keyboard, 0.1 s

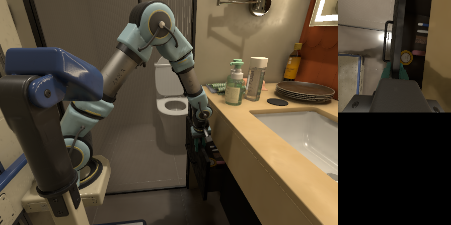R 140 513 701, 7 96 26, 99 -10 10, 20. Camera 1117, -1 42 91, 100 1 0

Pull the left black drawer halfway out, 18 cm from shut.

> r1 x10
